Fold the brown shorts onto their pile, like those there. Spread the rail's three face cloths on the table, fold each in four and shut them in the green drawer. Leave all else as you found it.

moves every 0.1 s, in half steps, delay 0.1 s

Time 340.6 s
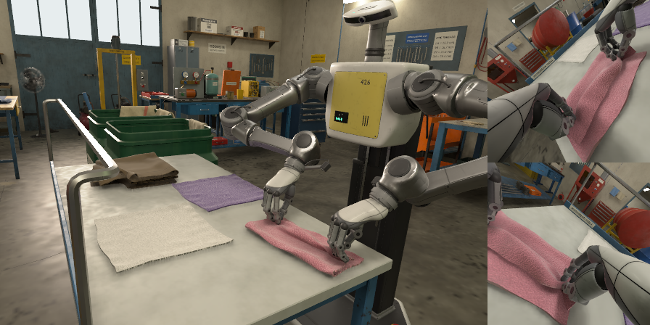C516 R532603468499600499422498437000t518549632i527564636m507563635r489556631e494546553 L566603423493600499598507521000t520442628i529440635m506447631r489444631e670517400

Rt503528484 Li496506500m501498504r500504500
Rt503528484 Lt499503503m500503501
Rt503528484 Li499508499m500504501
Rt503528484 Lt500498500i499508498m500501500
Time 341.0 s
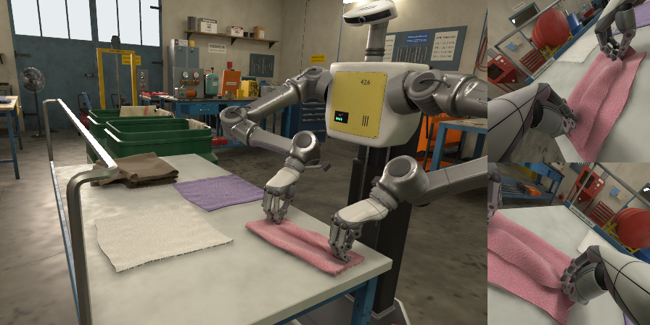C516 R532603468499600499422498437000t518549632i527564636m507563635r489556631e494546553 L566603423493600499598507521000t518450634i526441637m506446635r489448631e670517400

Rt503528484 Lt501486494i497514495m500505497
Rt503528484 L501494503500498500500t501490495i497510496m500502497r500498500
Rt503528484 L501488503500496500500t499504499i499499499m500492500r500489501
Rt503528484 L501482503500496500500t497516500i499488499m501483501r500482501
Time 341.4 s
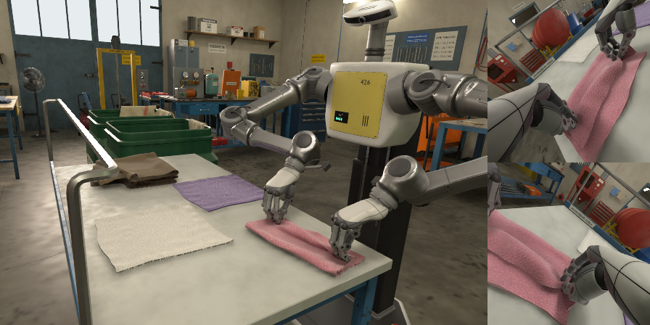C516 R532603468499600499422498437000t518549632i527564636m507563635r489556631e494546553 L566602423493600499597507522000t519450634i526442637m507447635r489448631e670517400

Rt503528484 L500476500499494497500t497519501i500486500m500485501r500479501
Rt503528484 L500474500499492497500t497519501i500486499m500486500r500488499
Rt503528484 L502472501501492498500i500493500r500494499
Rt503528484 L502472496500492500500
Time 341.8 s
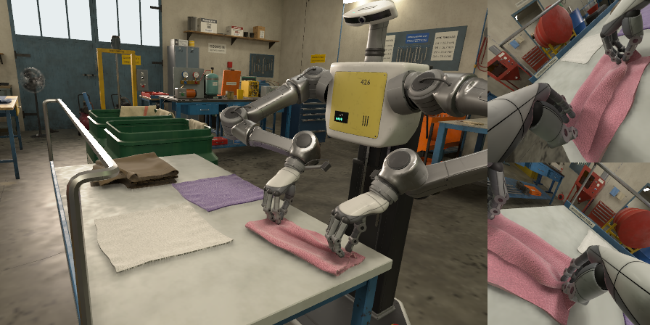C516 R532603468499600499422498437000t518549632i527564636m507563635r489556631e494546553 L566598422494600499596506526025t515469634i525428636m507429635r489427632e670514400

R501498503t503528484 L502472496499492497500
Rt503528484 L502474496499492497500
Rt503528484 L501476494499492497500
Rt503528484 L502478492500492500500
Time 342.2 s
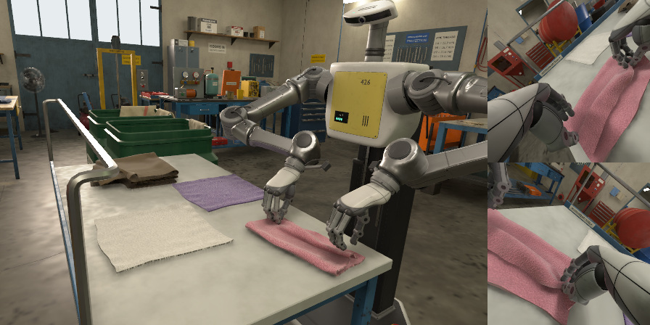C516 R532603468499600499422498437000t518549632i527564636m507563635r489556631e494546553 L566593421496600499595505531030t515472634i525426636m507426635r489426631e670511400

Rt503528484 L502482492500494500500
Rt503528484 L501486494499494497500
Rt503528484 L500490496499494497500
Rt503528484 L501492498
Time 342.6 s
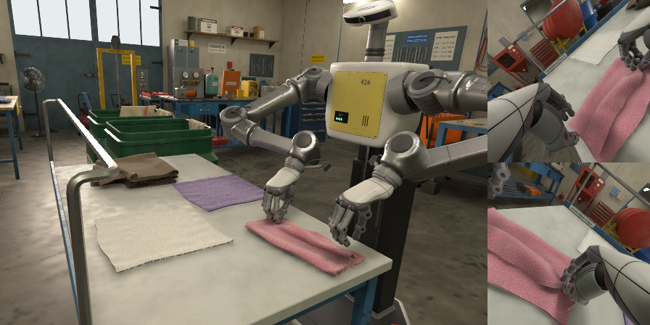C516 R532603468499600499422498437000t518549632i527564636m507563635r489556631e494546553 L567589419497600499593503536030t515472634i525426636m507426635r489426631e670508400

Rt503528484 L502496501500498500500
Rt503528484
Rt503528484 L501498503
Rt503528484 Li500501499m500501500
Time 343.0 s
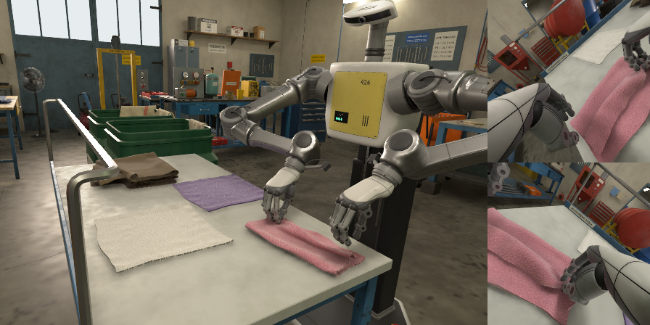C516 R532603468499600499422498437000t518549632i527564636m507563635r489556631e494546553 L567589419497600499593503538030t515472634i525426636m507426635r489426631e670508400

Rt503528484 L500498504500498500500t500503500i500497499m500497500r500497500
Rt503528484 L495500509499494502500t499506500i500494500m500494500r500493500
Rt503528484 L493502512499492502500t499508500i500491500m500491500r500491500
Rt503528484 L491506516500490500500
Rt503528484 L491508516500490500500
